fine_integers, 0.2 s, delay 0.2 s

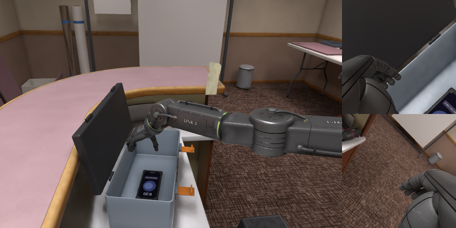R 472 43 438, 0 0 -100, 100 0 0, 81, tips 13 -10 103, 18 89 104, 3 90 105, -11 90 102, -24 88 86. L 457 779 213, 17 -13 -98, -39 -92 6, 70, tips 12 2 104, 18 -80 106, 3 -81 105, -10 -81 102, -23 -82 89. Camera -258 793 703, 88 -13 -45, -13 -99 3
47217,4301,43840,-22203,-22211,52,8060,1252,-1035,10329,1776,8898,10428,330,8962,10528,-1056,8989,10218,-2366,8784,8576,45684,77894,21281,29703,-5941,2889,7000,1208,217,10447,1769,-8036,10552,337,-8050,10528,-1047,-8061,10223,-2295,-8164,8906

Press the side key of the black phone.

47259,4230,39130,-22202,-22219,28,8060,1252,-1034,10329,1776,8898,10428,330,8961,10529,-1056,8989,10218,-2366,8784,8577,45644,77896,16576,29707,-5938,2902,7006,1215,211,10449,1764,-8054,10549,342,-8069,10528,-1042,-8058,10220,-2290,-8182,8899
